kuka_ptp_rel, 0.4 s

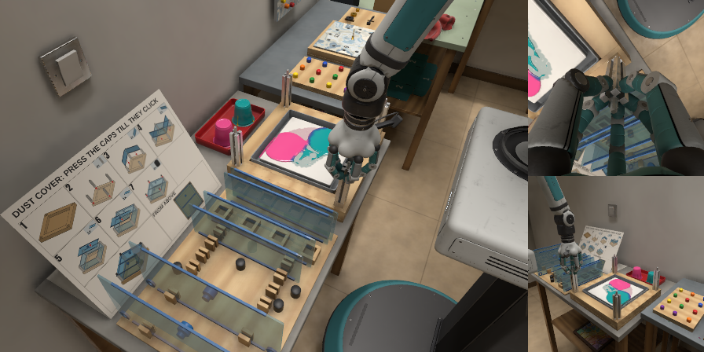R joints -4 15 145 -5 19 -80, 366 15 148, 1 -3 -100, 4 100 -3, 16, tips 0 -19 146, 17 -5 145, 7 12 144, -6 13 144, -15 -4 146. Torso joints 781. Base. Camera 239 626 777, 33 -59 -73, -87 -49 0

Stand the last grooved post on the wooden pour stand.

PTP_REL {A1 -0.07, A2 2.08, A3 -0.26, A4 -0.47, A5 -1.81, A6 0.57}
GRIP(24.8)
SET_middle({middle_x 1.0, middle_y -0.1, middle_z 1.0})
SET_ring({ring_x -1.2, ring_y -0.2, ring_z 0.0})
